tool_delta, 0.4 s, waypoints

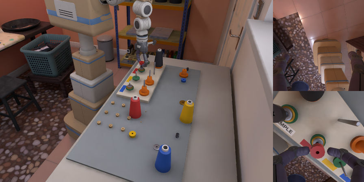R 29 542 972, 0 100 0, 39 0 -92, 34, tips 0 -26 130, 0 25 130. L -222 423 1783, 0 100 0, 82 0 -57, 126, tips 0 75 146, 0 -74 147. Base. Camera 1480, 0 60 80, 100 0 0

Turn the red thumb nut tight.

R500500500500499501492t500504500i500495500 L500500500 B500500500
